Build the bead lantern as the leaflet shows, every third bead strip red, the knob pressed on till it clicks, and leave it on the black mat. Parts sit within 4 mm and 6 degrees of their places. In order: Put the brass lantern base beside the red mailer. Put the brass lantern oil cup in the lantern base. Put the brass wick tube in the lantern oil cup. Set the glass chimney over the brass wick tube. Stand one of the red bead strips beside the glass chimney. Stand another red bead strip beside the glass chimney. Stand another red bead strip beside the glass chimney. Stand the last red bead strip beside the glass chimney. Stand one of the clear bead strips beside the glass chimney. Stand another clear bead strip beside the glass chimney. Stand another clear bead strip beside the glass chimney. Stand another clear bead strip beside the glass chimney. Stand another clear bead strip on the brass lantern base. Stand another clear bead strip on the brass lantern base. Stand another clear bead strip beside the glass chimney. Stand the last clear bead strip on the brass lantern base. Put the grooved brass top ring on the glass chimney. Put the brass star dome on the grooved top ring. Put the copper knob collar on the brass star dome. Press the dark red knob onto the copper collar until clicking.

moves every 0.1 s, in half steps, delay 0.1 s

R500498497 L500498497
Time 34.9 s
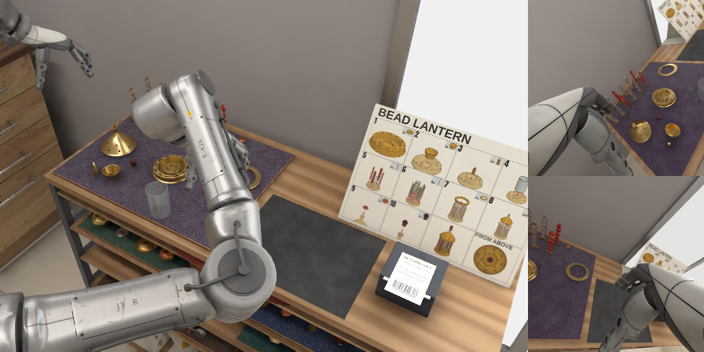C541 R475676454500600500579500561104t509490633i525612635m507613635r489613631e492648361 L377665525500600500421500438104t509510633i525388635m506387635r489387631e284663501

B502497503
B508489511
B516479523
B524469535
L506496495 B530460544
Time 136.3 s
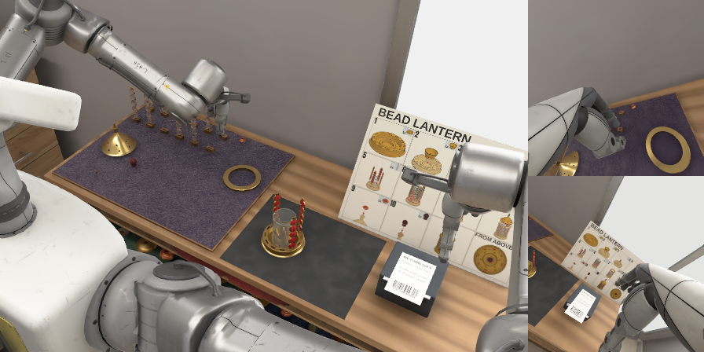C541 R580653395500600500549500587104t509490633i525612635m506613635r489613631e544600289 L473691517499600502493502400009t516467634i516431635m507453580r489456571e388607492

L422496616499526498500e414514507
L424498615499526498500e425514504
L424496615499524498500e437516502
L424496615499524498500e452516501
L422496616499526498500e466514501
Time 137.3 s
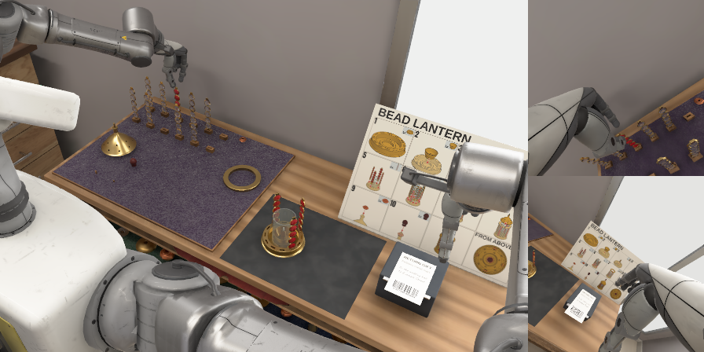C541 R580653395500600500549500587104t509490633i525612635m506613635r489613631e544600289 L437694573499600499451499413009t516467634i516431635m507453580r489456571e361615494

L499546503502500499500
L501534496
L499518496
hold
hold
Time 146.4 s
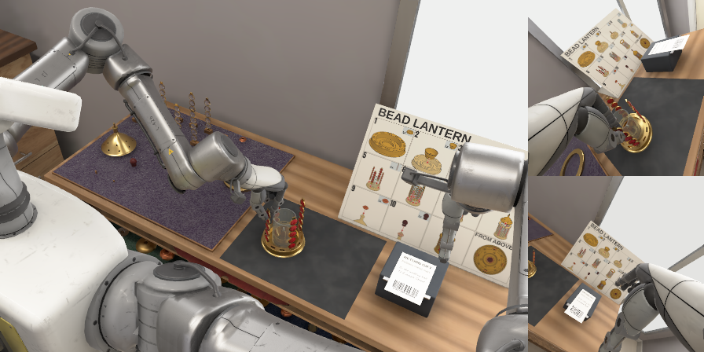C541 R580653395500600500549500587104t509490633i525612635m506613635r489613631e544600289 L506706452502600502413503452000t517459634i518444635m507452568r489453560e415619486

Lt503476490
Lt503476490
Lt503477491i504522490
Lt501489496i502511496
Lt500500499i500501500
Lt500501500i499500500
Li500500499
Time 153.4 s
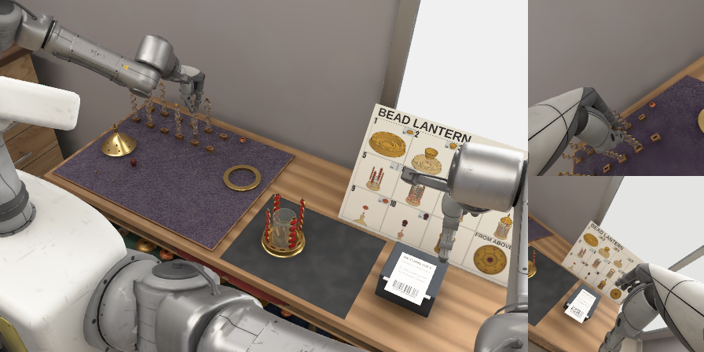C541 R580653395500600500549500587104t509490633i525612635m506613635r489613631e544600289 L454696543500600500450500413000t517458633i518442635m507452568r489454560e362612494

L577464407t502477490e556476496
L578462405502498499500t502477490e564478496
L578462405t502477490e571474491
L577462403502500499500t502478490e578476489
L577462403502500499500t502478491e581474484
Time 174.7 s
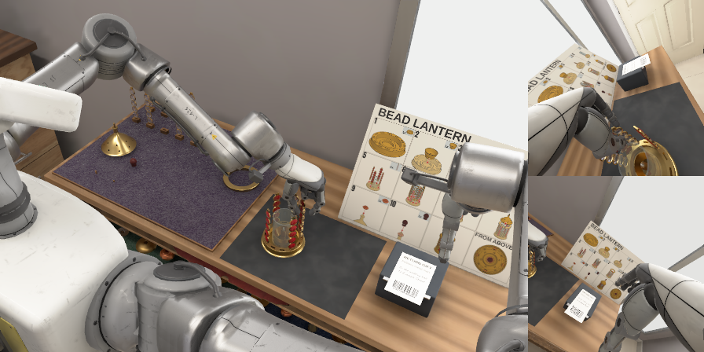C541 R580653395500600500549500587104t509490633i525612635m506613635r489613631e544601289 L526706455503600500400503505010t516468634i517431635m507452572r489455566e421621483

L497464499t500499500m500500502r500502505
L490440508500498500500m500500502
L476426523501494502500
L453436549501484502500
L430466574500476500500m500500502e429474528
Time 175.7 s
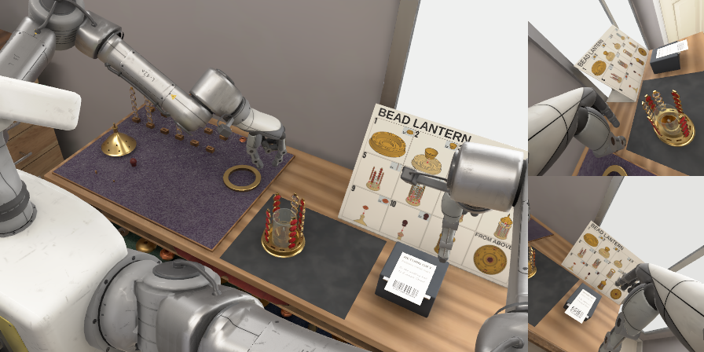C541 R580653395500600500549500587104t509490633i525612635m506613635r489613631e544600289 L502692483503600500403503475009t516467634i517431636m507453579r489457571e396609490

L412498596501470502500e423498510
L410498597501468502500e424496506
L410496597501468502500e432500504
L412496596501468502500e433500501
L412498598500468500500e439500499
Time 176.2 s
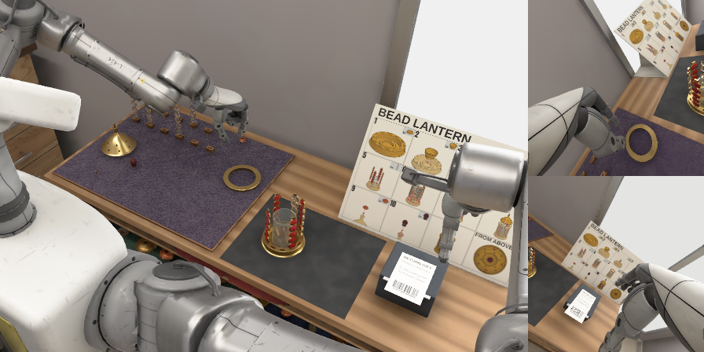C541 R580653395500600500549500587104t509490633i525612635m506613635r489613631e544600289 L480691508501600501414502449009t516467634i517431636m507453580r489457571e375609493

L412498598500468500500
L412496596501468502500
L410498597499468503500
L410498597499468503500e462500494
L412498596500468500500e468498494
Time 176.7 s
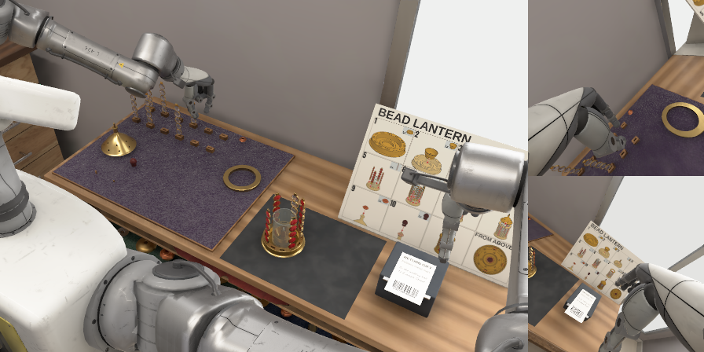C541 R580653395500600500549500587104t509490633i525612635m506613635r489613631e544600289 L458691533501600500432500427009t516467634i517431636m507453580r489457571e360609492

L414494596502470499500
L424512582501474502500
L445540558501480502500
L470556531
L489554510
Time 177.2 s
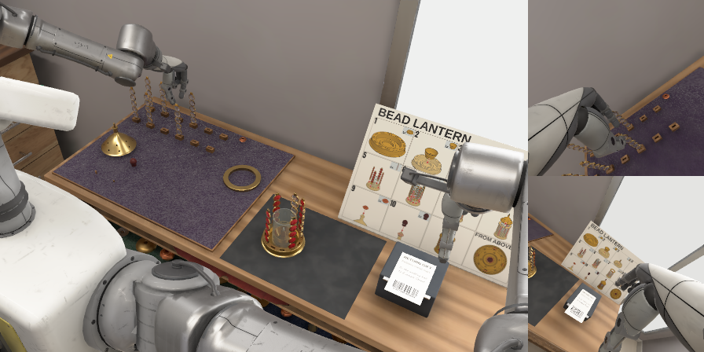C541 R580653395500600500549500587104t509490633i525612635m506613635r489613631e544600289 L440696553500600499449500414009t516467634i517431636m507453580r489457571e353611492

L496542501
L499530498e513516506
L499516498e512508504
hold
L497500497500498500500
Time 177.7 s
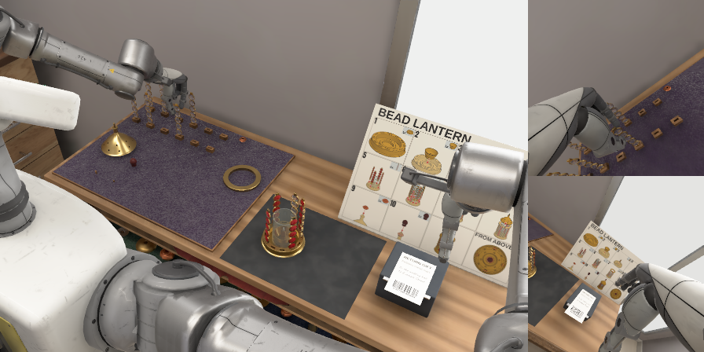C541 R580653395500600500549500587104t509490633i525612635m506613635r489613631e544600289 L439704554500600500450500414009t516467634i517431636m507453580r489457571e354617493

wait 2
Li500501500
Lt500497500i500504500
Lt501496500i501505500
Lt501496500i501506500
Lt501496500i501506500
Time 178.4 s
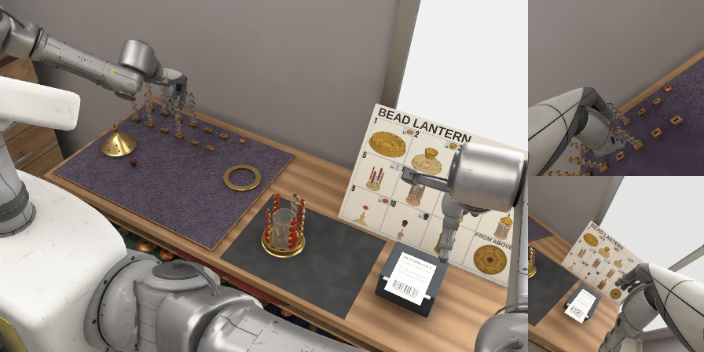C541 R580653395500600500549500587104t509490633i525612635m506613635r489613631e544600289 L439704554500600500450500413005t516465634i517434636m507453580r489457571e354617493

Lt500496500i500505500
Li500506500
Lt500496500i500506499
Lt500499500i500503499
Lt501489496i502511495m500500499r500500498
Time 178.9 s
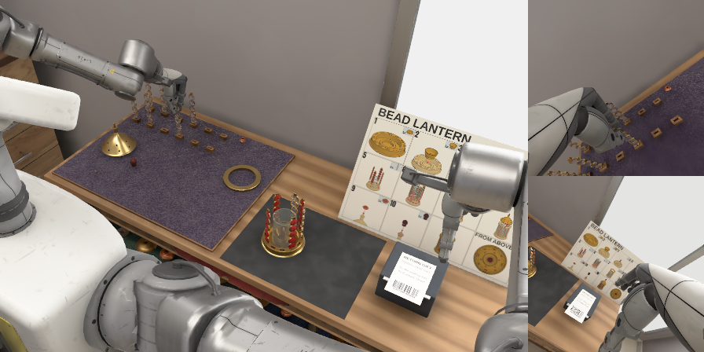C541 R580653395500600500549500587104t509490633i525612635m506613635r489613631e544600289 L439704554500600500450500413000t517461635i517441636m507453580r489457571e354617493

Lt502479492i504519492m500500496r500500497
Lt503475489i505524488r500500497
Lt502476490m500500497r500500497
L498490501t503476490i497524488m500500497r500500497
L498478501t503479492i502520491m500500497r500500497
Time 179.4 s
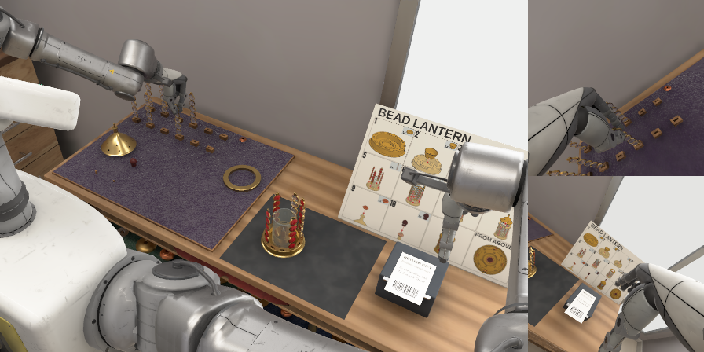C541 R580653395500600500549500587104t509490633i525612635m506613635r489613631e544600289 L439704554500600500450500413000t517459634i520443635m507453576r489457568e354617493

L497466499t503481493i503517493m500500497r500500497
L497462497t503480493m500500497r500499497
L499470498t503480492i502518492m500500497r500499497
L499486498t503481492i498519491m500500497
Lt503486495i495516493m500499497r500499498
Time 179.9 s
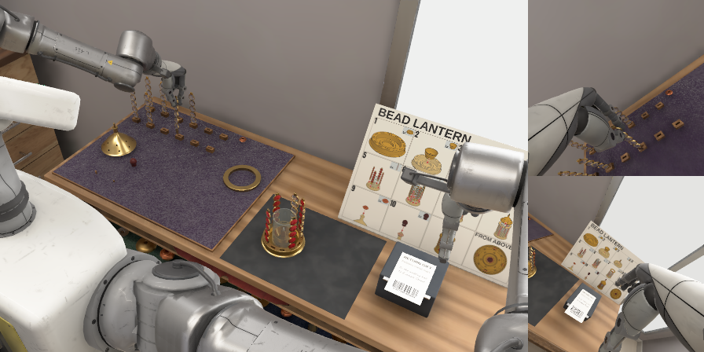C541 R580653394500600500549500587104t509490633i525612635m506613635r489613631e544600289 L439698554500600500450500413000t517458634i526444636m507453571r489456563e353614492

Lt503490496i495513494
Lt504489497i500511496m500499498r500499499
L504494488500504500500t504489496i499512495r500498499
L516488472502510499500t504487496i500511496
L534480449501520497500t504487495
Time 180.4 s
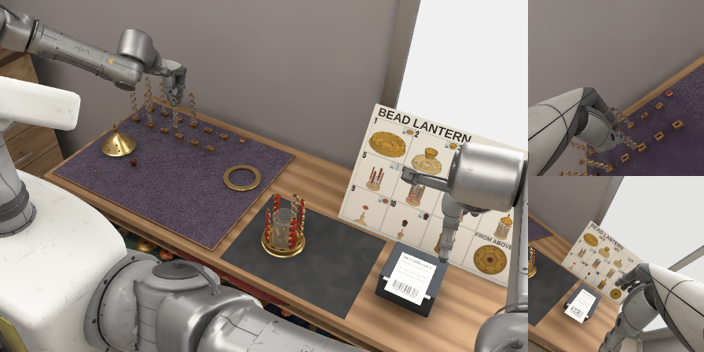C541 R580653395500600500549500587104t509490633i525612635m506613635r489613631e544600289 L440697553500600500449500414000t517460634i518442636m507452568r489454561e353613492

L550474427503528497500t505486495i502512495e508484497
L563470410503534497500t504486495i502513495e514480498
L568468400503536497500t505485495i503515494e518480498
L568466400501538497500t505483494i503517493e523480499
L568466400501538497500t505480493i504520492e529478499
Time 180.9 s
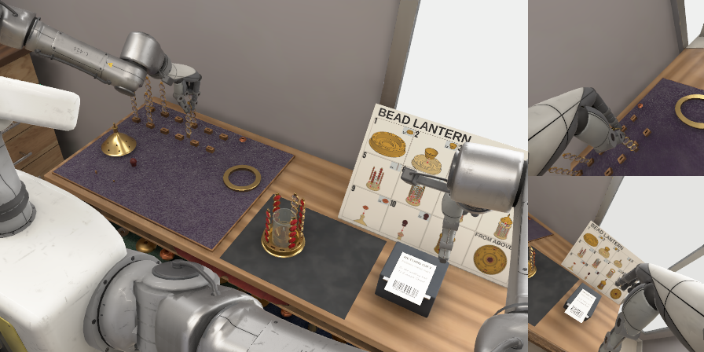C541 R580653395500600500549500587104t509490633i525612635m506613635r489613631e544600289 L453691535502600503430504428000t517459634i518442636m507452567r489453560e354609491

L570464399501538497500t505478491i503522490e534478499
L570464399501538496500t506476490i505524489e540480500
L570466399501538496500e544478498
L569466397501538496500e549476496
L568466400501538496500e553474495
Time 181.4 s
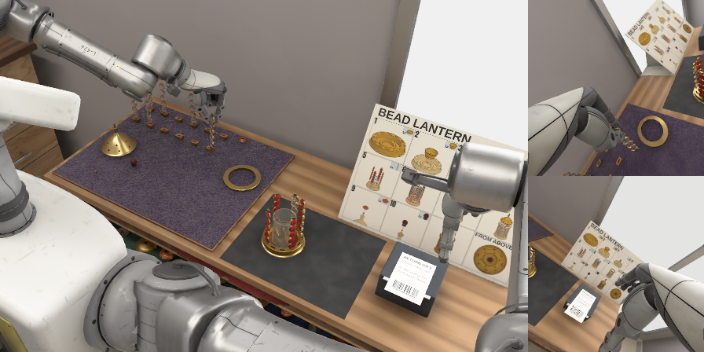C541 R580653395500600500549500587104t509490633i525612635m506613635r489613631e544600289 L472683509506600504411507456000t517458634i518442636m507452567r489453560e362604491

L568464400501538496500e557474494
L568466400501538496500e560470491
L568466400500538494500t505480492i504521491
L567464402500538494500t505477490i504523489
L565466405501538496500i505524489
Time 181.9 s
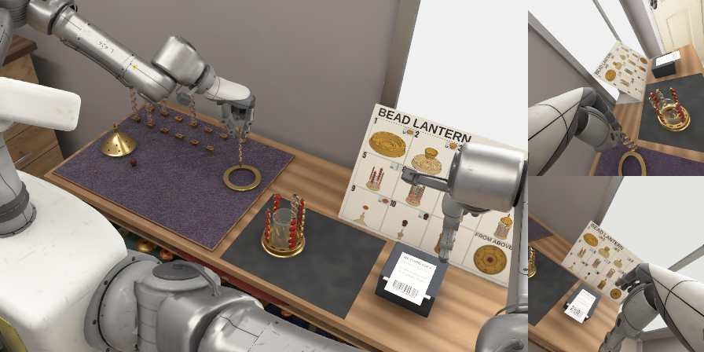C541 R580653395500600500549500587104t509490633i525612635m506613635r489613631e544600289 L490674483510599503401510488000t517459634i518442636m507452567r489453560e377596489

L558470415499532496500t505476490
L545478432499526496500t505480492i503521491e559470474
L529492455499518496500t505477490i504523489e541486484
L515508474499510498500t504485494i503516493e527506498
L504518486499504498500t504490497i501511496e515520508
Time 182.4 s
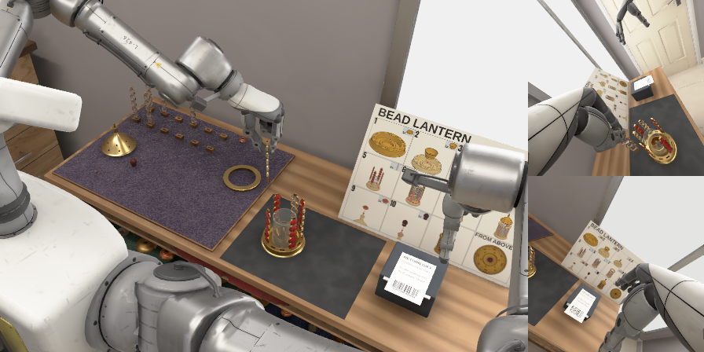C541 R580653394500600500549500587104t509490633i525612635m506613635r489613631e544600289 L505668464513599499402513514000t517458634i519442636m507452567r489453560e392589483

L499516496t504490497e509520508
L497510499t504489497e506514506
Lt504489497
Lt504489496
Lt505489496
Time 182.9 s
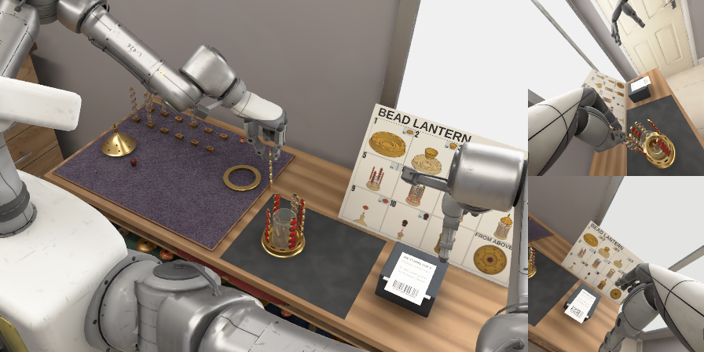C541 R580653395500600500549500587104t509490633i525612635m506613635r489613631e544600289 L506672463514599499402514516000t517459634i518442636m507452567r489453560e393592485

Lt505489496
Lt504489497
Lt504489497
Lt504489497
Lt505489496
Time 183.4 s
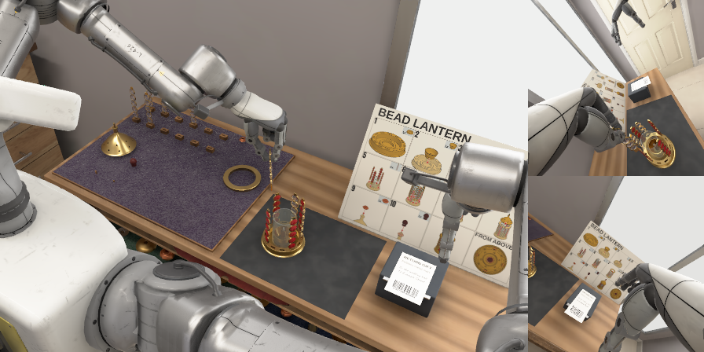C541 R580653395500600500549500587104t509490633i525612635m506613635r489613631e544600289 L506672463514599499402514516000t517459634i518442636m507452567r489453560e393593485

L495488491498502501500t505489496
L492474477495504504500t505489496
L491494467492506507500t504489497
L491540465492506507500t504488496i502513495
L492584477494504506500t504489497i501511496
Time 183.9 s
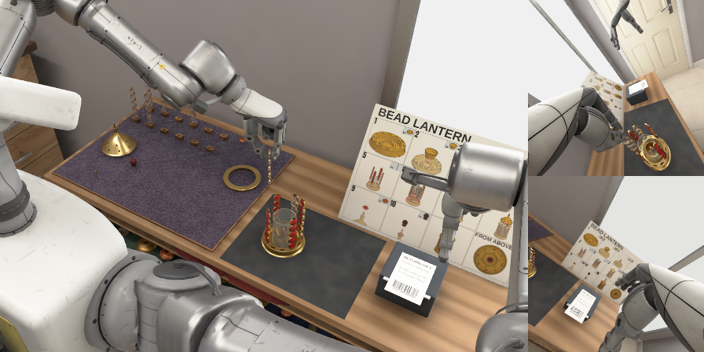C541 R580653395500600500549500587104t509490633i525612635m506613635r489613631e544600289 L505669459512599495402512517000t517459634i518442636m507452567r489453560e395587481

L495602491t504488496i502513495
L496598499t504488496
L496582499t504488495
L497564497t505489496i502511496
L499546496t504489496
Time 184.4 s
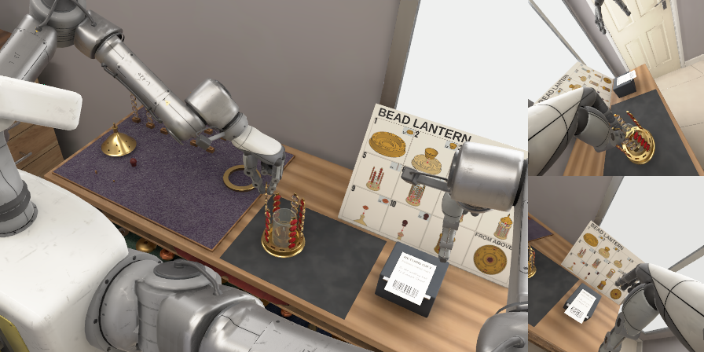C541 R580653395500600500549500587104t509490633i525612635m506613635r489613631e544600289 L504692456508599492402509519000t517459634i518442636m507452567r489453560e398609490

L497532499499500498500t504489497
L496522499t504489497
L496512499t504489497
L497502499t504489496
Lt504489496
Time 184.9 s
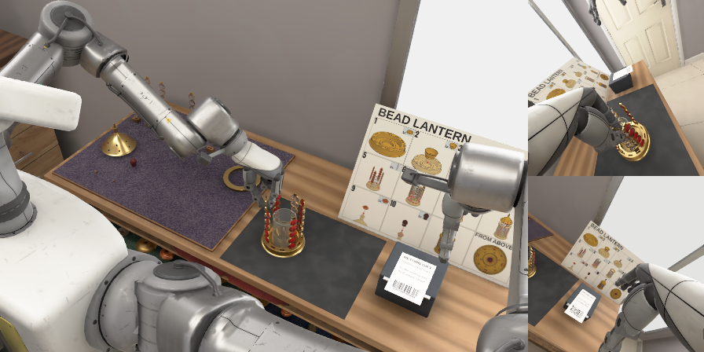C541 R580653395500600500549500587104t509490633i525612635m506613635r489613631e544600289 L504701456509599492402510519000t517459634i518442636m507452567r489453560e398619493

Lt504489496
Lt504489497
Lt504489497
Lt504489497
Lt505489496
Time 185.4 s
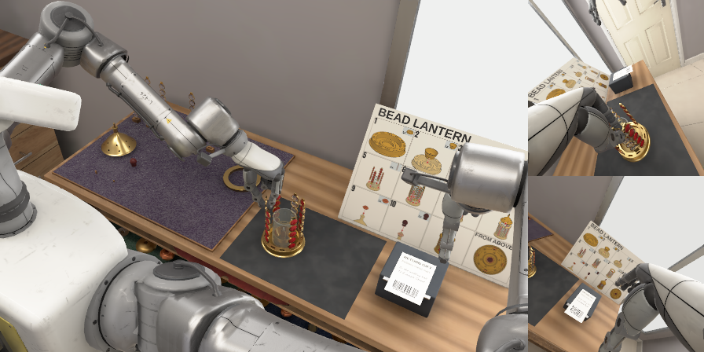C541 R580653395500600500549500587104t509490633i525612635m506613635r489613631e544600289 L504701456509599492402510519000t517459634i518442636m507452567r489453560e398619493

Lt505489496
Lt505489496
Lt504489497
L496500501t504489497
L492502503t505489497
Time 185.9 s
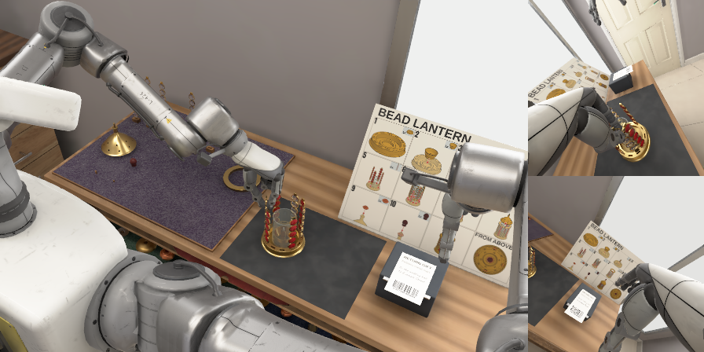C541 R580653395500600500549500587104t509490633i525612635m506613635r489613631e544600289 L504701456509599492402510519000t517459634i518442636m507452567r489453560e398619493

L492502503t505489496
L494504500t505489496
L497506499t505489496
L497508499t505489497
L497506499t505489497
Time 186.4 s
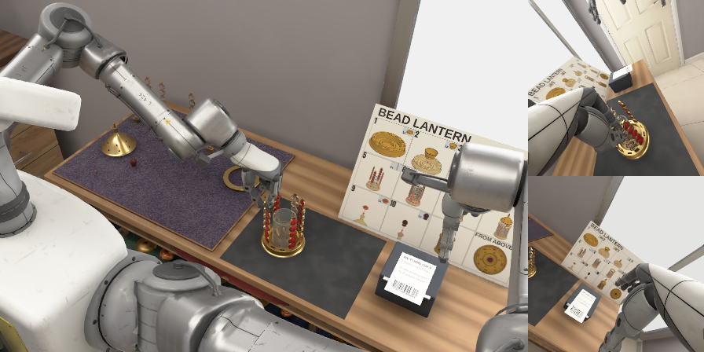C541 R580653395500600500549500587104t509490633i525612635m506613635r489613631e544600289 L503702456509599492402510519000t517459634i518442636m507452567r489453560e397620493

Lt505488496i502512495
Lt505485495i502515494
Lt505483494i503517493
L498504501t505480492i504520491
L498500501t506477490i505523489
L496496499t506476490i505525488
L496492499
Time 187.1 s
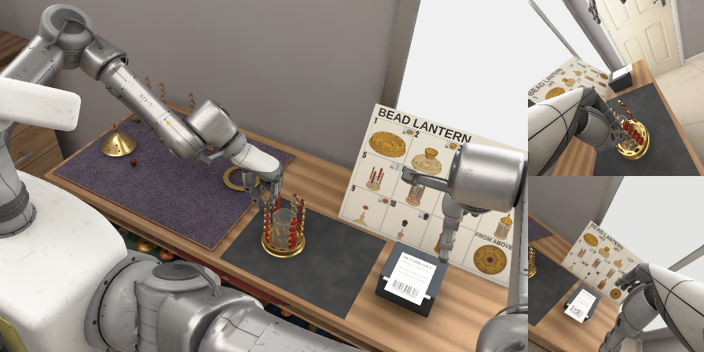C541 R580653395500600500549500587104t509490633i525612635m506613635r489613631e545600289 L504702456509599492402510519000t517458634i518442635m507452567r489453560e397621493

L497490499t505484494i503517493
L497490499t504490496i502511496
Lt504490496
Lt504490497
Lt505489497
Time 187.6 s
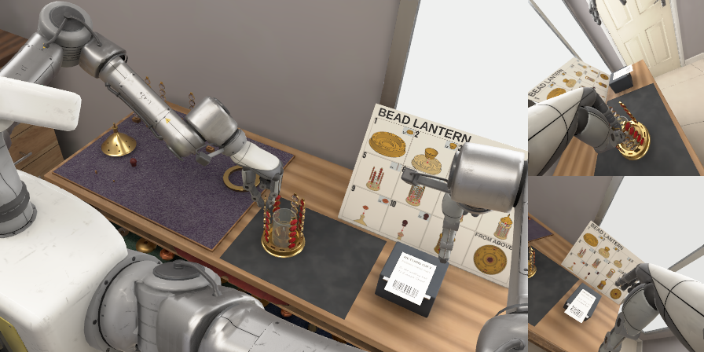C541 R580653395500600500549500587104t509490633i525612635m506613635r489613631e544600289 L504701456509599492402510519000t517459634i518442636m507452567r489453560e397619493

Lt504489497
Lt505489496
Lt505489496
Lt505489496
Lt504489497
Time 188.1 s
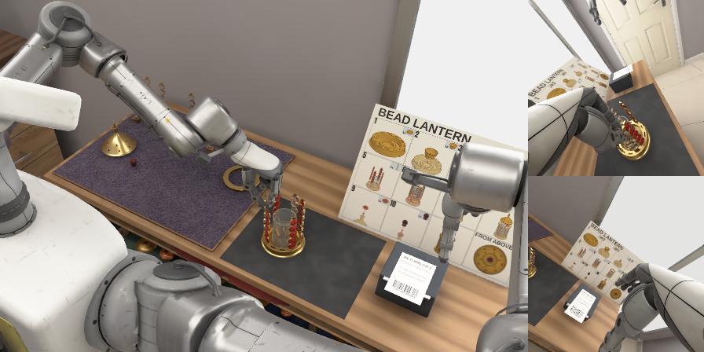C541 R580653395500600500549500587104t509490633i525612635m506613635r489613631e544600289 L504701456509599492402510519000t517459634i518442636m507452567r489453560e397619493

L497500499t504489497
Lt504489497
L499502498t505489496
L499504498t505489496
L497506499t505489496
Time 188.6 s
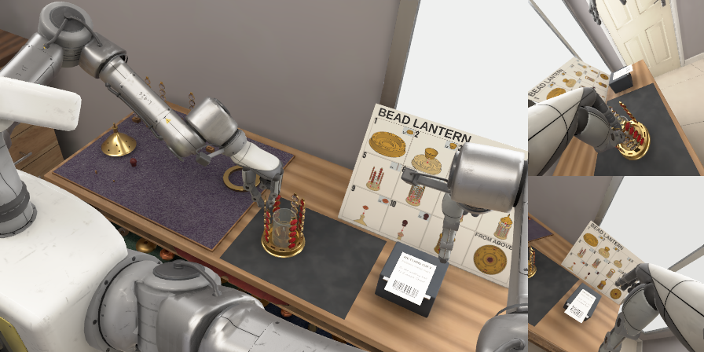C541 R580653395500600500549500587104t509490633i525612635m506613635r489613631e544600289 L504701456509599492402510519000t517459634i518442636m507452567r489453560e397620493

L497508499t505489497
L497506499t504489497
Lt505489497
Lt505489496
Lt505489496
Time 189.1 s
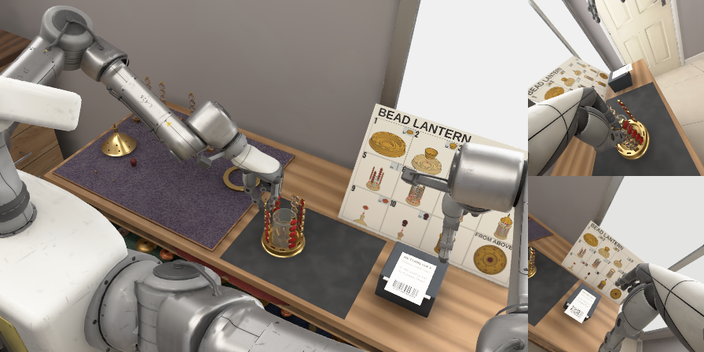C541 R580653395500600500549500587104t509490633i525612635m506613635r489613631e544600289 L504703456509599492402510519000t517459634i518442636m507452567r489453560e398622493

Lt505489496
L496504499t505489497
L496510499t505489497
L497512499t505489497
L497510499t505489496
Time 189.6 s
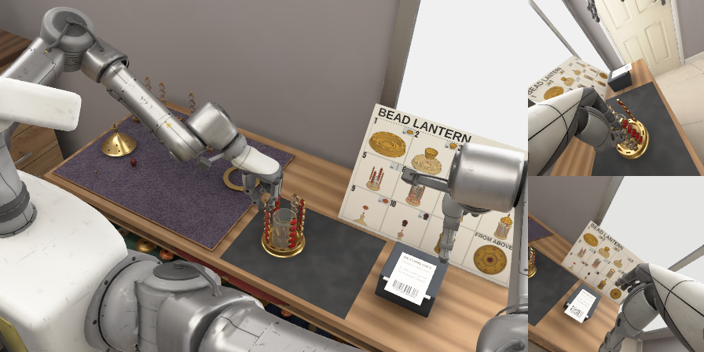C541 R580653395500600500549500587104t509490633i525612635m506613635r489613631e544600289 L504704456509599492402510519000t517459634i518442636m507452567r489453560e397623493

L497506499t505489496
L497502499t505489496
Lt505489497
Lt505489497
Lt505489497
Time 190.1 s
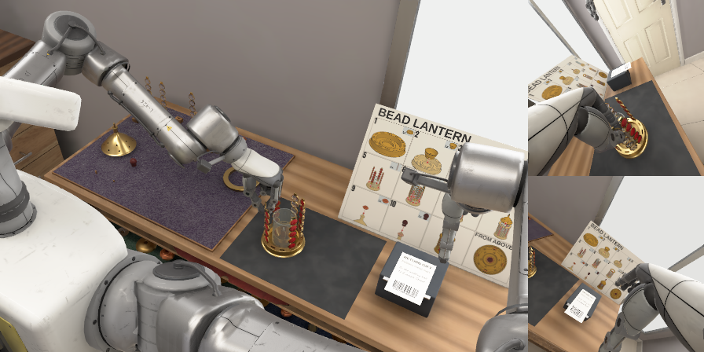C541 R580653395500600500549500587104t509490633i525612635m506613635r489613631e544600289 L504706456509599492402510519000t517459634i518442636m507452567r489453560e398625494

Lt505489496
Lt505489496
Lt503493497i501508497
Lt501498499i500502499
Lt500500501i500499500
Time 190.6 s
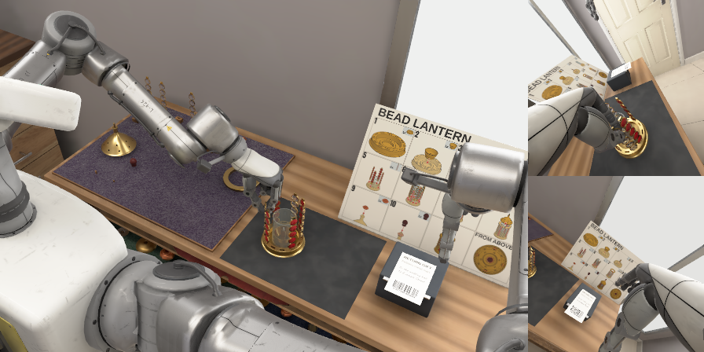C541 R580653395500600500549500587104t509490633i525612635m506613635r489613631e544600289 L504706456509599492402510519000t517459634i518442636m507452567r489453560e398625493

Lt500500501
Lt500501500i500499500
Li500499500
Lt500503499i500497499
Lt499507500i499492500m500500502r500502504
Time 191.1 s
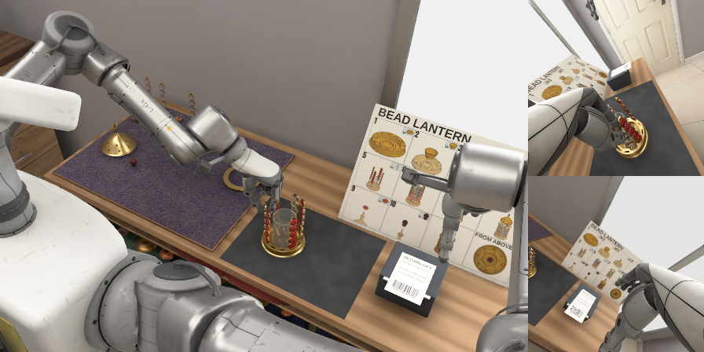C541 R580653395500600500549500587104t509490633i525612635m506613635r489613631e544600289 L504706456509599492402510519000t517461634i518440636m507452567r489453560e398625494

Lt499507500i499492500m500501507r500501505
Lt499504500m500501505r500501506
Lt500501500m500501508r500501506
Lr500501505
L497494499m499500506r500502504
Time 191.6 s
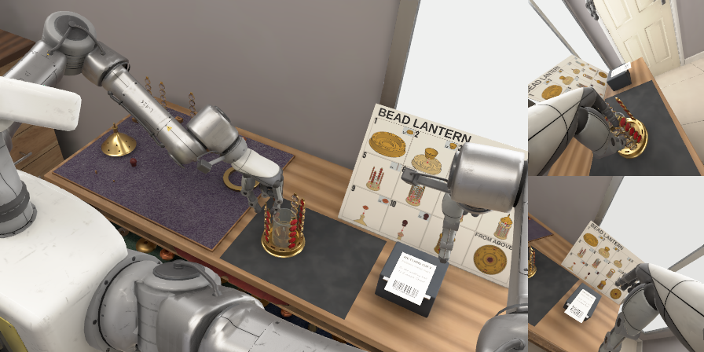C541 R580653395500600500549500587104t509490633i525612635m506613635r489613631e544600289 L504706456509599492402510519009t516468634i517431636m507453574r489455567e398625494

L497472499m499500502e504466494
L495448504m500500502e501440489
L484430522500494500500e485424488
L471432545501484502500e465426490
L455452582501474502500
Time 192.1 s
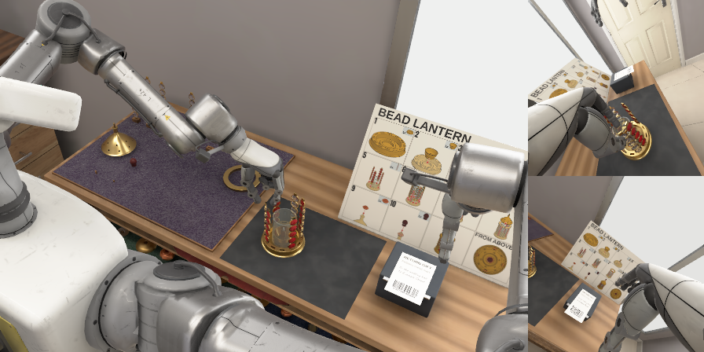C541 R580653395500600500549500587104t509490633i525612635m506613635r489613631e544601289 L503697458509599492402510518009t516468634i517431636m507453580r489457571e396615492

L443480607503466503500
L437496622501462504500
L436498624501460504500
L437498622501460504500
L438498619503460503500e448498500
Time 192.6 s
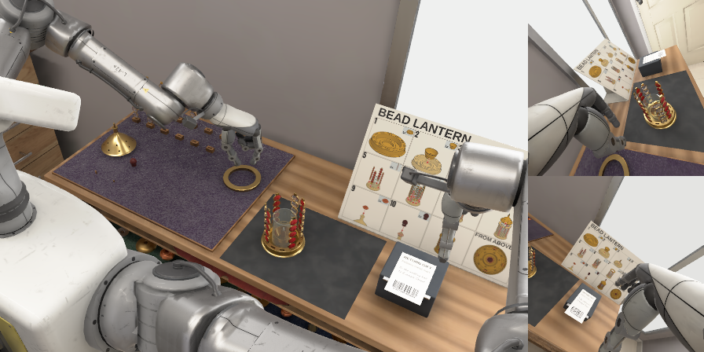C541 R580653395500600500549500587104t509490633i525612635m506613635r489613631e544600289 L490691485509600495401508488009t516468634i517431636m507453580r489457571e378610494

L438498619504460505500e455494498
L439496621502462506500e463496497
L438498624501460504500e468500498
L438498624501460504500
L437498622501460504500
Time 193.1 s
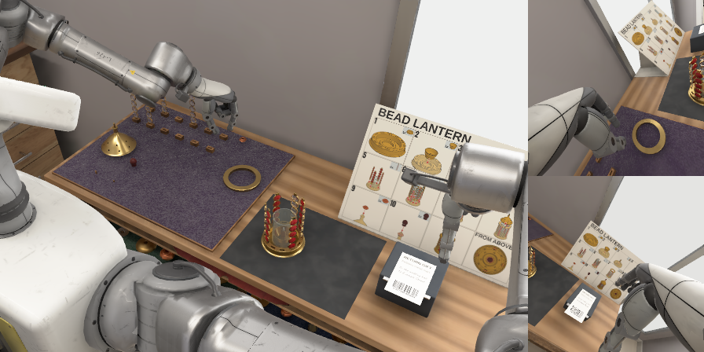C541 R580653395500600500549500587104t509490633i525612635m506613635r489613631e544600289 L474691516506600499411505455009t516468634i517431636m507453580r489457571e366610493

L437496622501462504500
L437496622501462504500e503502501
L437496622502460506500
L438496624502460506500
L441502616501462504500
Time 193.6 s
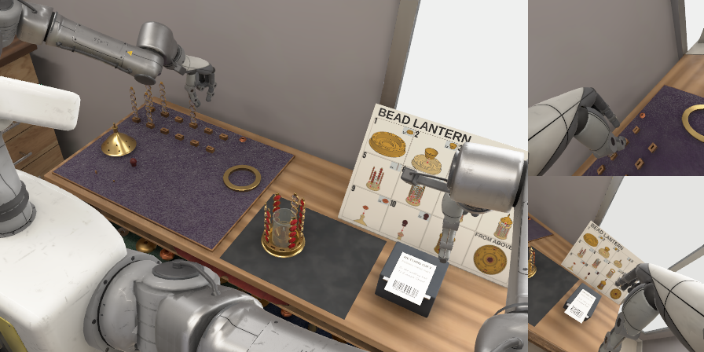C541 R580653395500600500549500587104t509490633i525612635m506613635r489613631e544600289 L458691548503600500431502428009t516468634i517431636m507453580r489457571e363610493

L453524593501470504500
L467546566501478502500e530534509
L483554533503488501500
L493552511
L499540498
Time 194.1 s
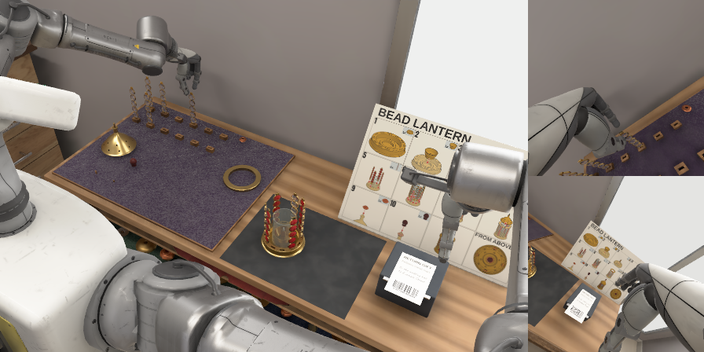C541 R580653395500600500549500587104t509490633i525612635m506613635r489613631e544600289 L448698569501600499450499413009t516468634i517431636m507453580r489457571e368616495

L499528498
L499512498
hold
hold
hold
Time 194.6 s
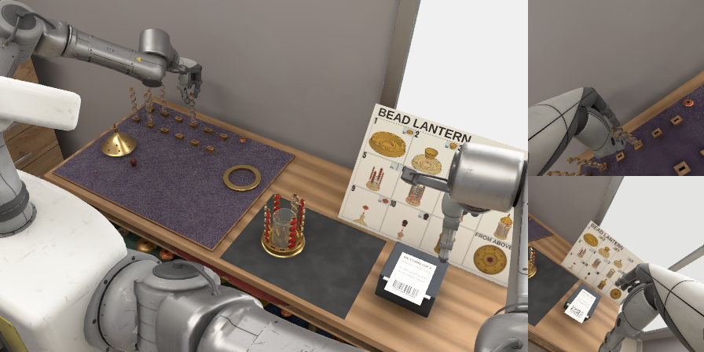C541 R580653395500600500549500587104t509490633i525612635m506613635r489613631e544600289 L448704569500600500450500413009t516468634i517431636m507453580r489457571e369621496

hold
Lt500499500i500502500
Lt501496500i500505500
Li500505500
Lt500496500i500506500
Lt501497500i501506500
Lt501497500i501506500
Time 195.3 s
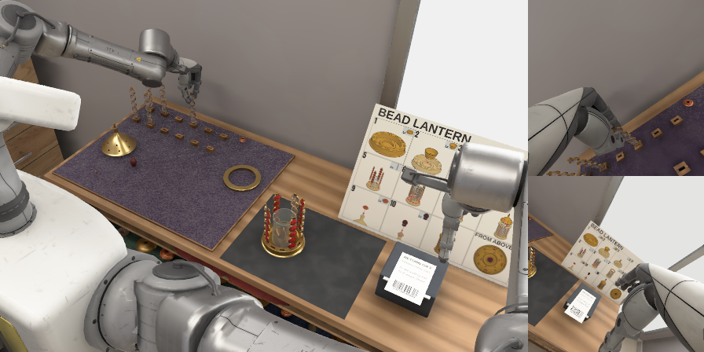C541 R580653395500600500549500587104t509490633i525612635m506613635r489613631e544600289 L448704569500600500450500413002t516463634i517437636m507453580r489457571e369621496

Lt501497501i501506500
Lt500497500i500505499
Lt500496499i501506498
Lt501486495i502514494m500500498r500499498
Lt502477490i504522489m500500496r500500497
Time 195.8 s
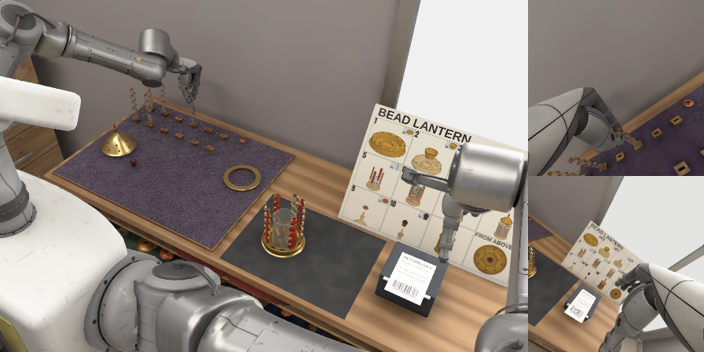C541 R580653395500600500549500587104t509490633i525612635m506613635r489613631e544600289 L448704569500600500450500413000t517461635i518443636m507453580r489457571e369621496

Lt503475489i505524488r500500497
L497496499t503475489i505525488m500500497r500500497
L497484499t502476490m500500497r500500497
L497470499t503476490m500500497r500500497
L497464497t503476490m500500497r500499497
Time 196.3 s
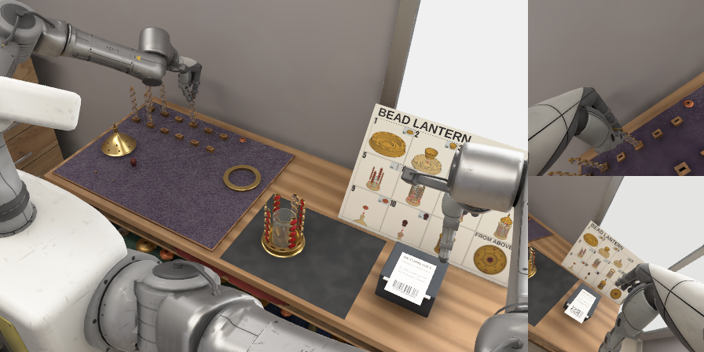C541 R580653395500600500549500587104t509490633i525612635m506613635r489613631e544600289 L448703569500600500450500413000t517460634i518444635m507453574r489456566e369620496

L497466497t503476490m500500497r500499497
L497478499t503476490m500500497r500499497
Lt503476490m500500497
Lt503476490m500499497r500499498
Lt503476490
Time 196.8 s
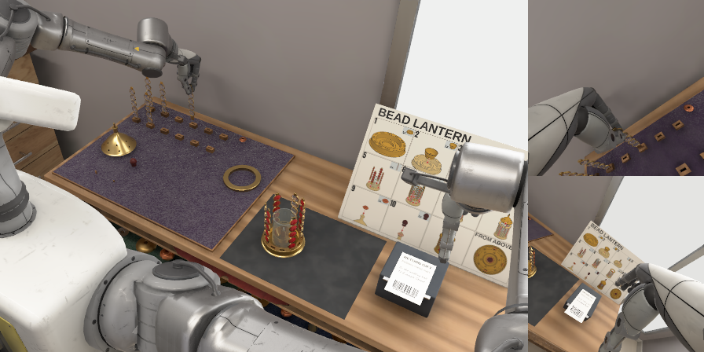C541 R580653395500600500549500587104t509490633i525612635m506613635r489613631e544600289 L448697569500600500450500413000t517460634i518444635m507453570r489455562e368617495

L500496494t503476490m500499499r500499499
L510492478500498500500t503476490m500499499r499499499
L524486458500494500500t503476490e509484497
L543478431500490500500t503476490e515476495
L557472410502488499500t503476490e522474495
